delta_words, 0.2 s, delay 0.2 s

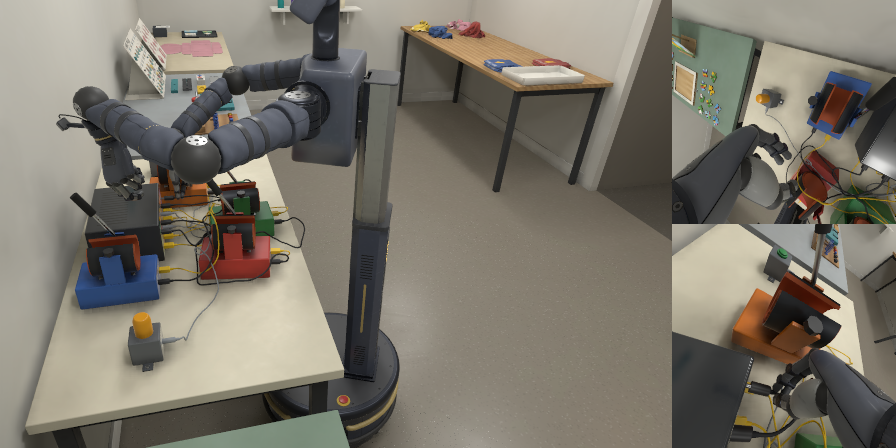R -500 818 1504, -3 96 -27, 1 27 96, 0, tips 16 39 125, 24 54 126, 7 54 127, -10 40 63, -21 39 57. L -466 579 1107, 34 74 57, 0 -61 79, 29, tips 15 -25 124, 23 -68 126, 6 -69 125, -10 -40 66, -22 -39 59. Base. Camera 1711, 2 52 85, 100 -4 0

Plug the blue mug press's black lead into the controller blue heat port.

R left 3 down 1 near 1 tipaway 0t500510497i499495499m499492496r500501499l500500500 L right 0 open 1t499501500i500499500m500500500r500500500l501500499 B500500500
